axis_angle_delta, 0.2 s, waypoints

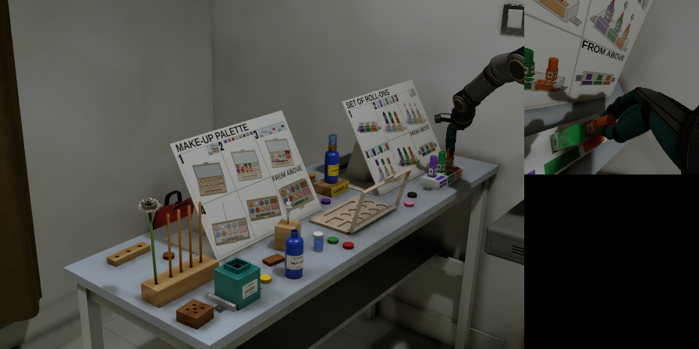R 460 -194 87, 0 2 -100, 54 -84 -2, 13, tips 12 25 105, 19 51 106, 4 51 105. Base. Camera -397 1726 739, 61 -71 -34, -76 -65 0

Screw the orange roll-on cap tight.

position: 0.1 0.0 0.1; rotation: -0.04 0.02 -1.00 33.0; gripper: 0.0; thumb: 0.3 2.0 -0.7; index: -0.2 -1.4 -0.5; middle: 0.0 -0.6 -0.2
base: 0.0 0.0 0.0
